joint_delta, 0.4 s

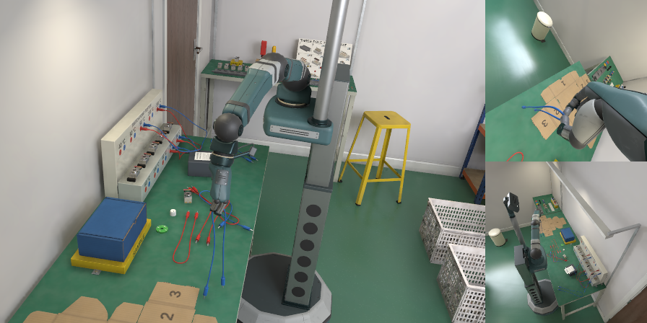R joints -80 64 44 52 -28, 185 705 1117, 24 -27 -93, -22 92 -32, 0, tips 17 39 107, 19 52 109, 7 45 63. Torso joints 830. Base. Camera -49 1718 1824, 15 -87 -47, -97 -21 8

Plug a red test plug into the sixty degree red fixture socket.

Rt501512493i503489493m500499501 B500500500
